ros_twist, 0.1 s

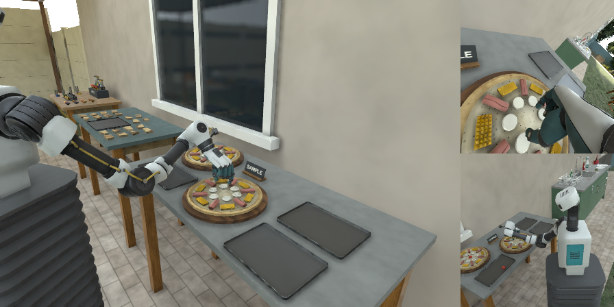R 468 -526 83, 2 -1 -100, -14 -99 0, 29, tips 16 16 125, 15 77 125, 6 43 74, -10 40 66, -22 40 59. Base. Camera -453 -925 585, 87 35 -36, 37 -93 0

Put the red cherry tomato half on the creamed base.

twist: {linear: {x: 0.018, y: 0.114, z: 0.004}, angular: {x: -0.06, y: -0.07, z: 0.65}}
gripper: {position: 0.029}
thumb: {thumb_x: 0.000, thumb_y: 0.000, thumb_z: 0.000}
index: {index_x: 0.000, index_y: 0.000, index_z: 0.000}
middle: {middle_x: 0.000, middle_y: 0.000, middle_z: 0.000}
ring: {ring_x: 0.000, ring_y: 0.000, ring_z: 0.000}
little: {little_x: 0.008, little_y: 0.002, little_z: 0.010}
cmd_vel: {linear: {x: 0.000, y: 0.000}, angular: {z: 0.00}}
